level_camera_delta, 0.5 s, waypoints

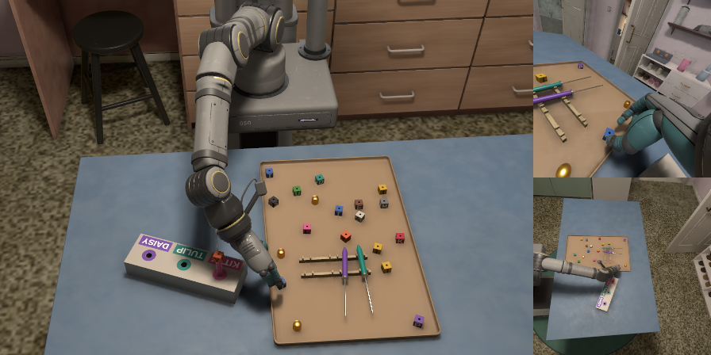R 20 967 695, 40 91 15, 34 0 -94, 13, tips 13 21 104, 13 57 105, 5 37 63. Base. Camera 1852, 0 71 70, 100 0 0

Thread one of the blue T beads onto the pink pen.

R508529501500500500499t500500500i500499500m500500499 B500500500
